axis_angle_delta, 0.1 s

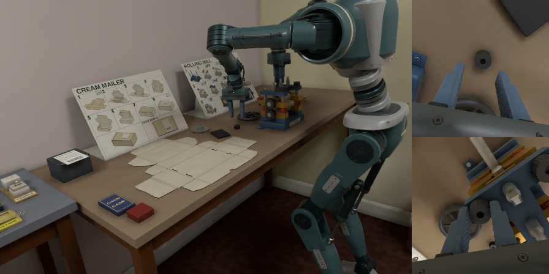R 368 -59 182, -1 0 -100, -92 39 1, 25. L 463 143 63, -1 0 -100, 98 20 -1, 41. Base. Camera -399 1211 471, 67 -66 -34, -73 -68 -10

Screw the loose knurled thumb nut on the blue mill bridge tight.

right position: -0.1 0.0 -0.1; rotation: -0.03 -0.02 -1.00 30.5; gripper: 0.0
left position: 0.0 0.0 0.0
base: 0.0 0.0 0.0
